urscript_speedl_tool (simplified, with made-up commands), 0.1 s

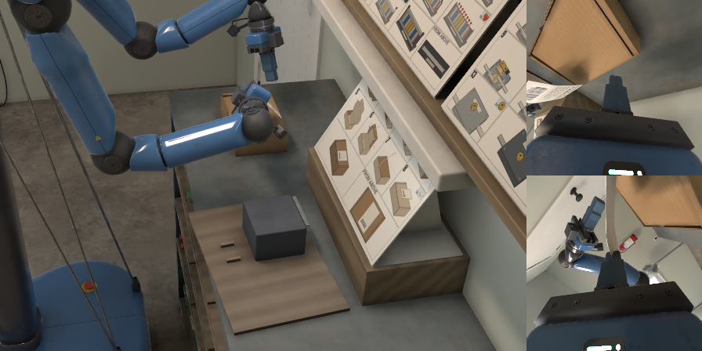R -10 952 1673, -12 16 98, -50 84 -20, 0. L 53 996 1826, 22 93 -29, 60 11 79, 0. Base. Camera 1124, 2 59 81, 100 -3 0

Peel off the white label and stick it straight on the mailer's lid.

right: speedl(in_tool([-0.013, 0.048, 0.098, 0.10, -0.89, -0.27]), a=5)
right: rq_move(255)
left: speedl(in_tool([0.000, 0.000, 0.000, 0.00, 0.00, 0.00]), a=5)
left: rq_move(255)
set_base([0.000, 0.000, 0.00])
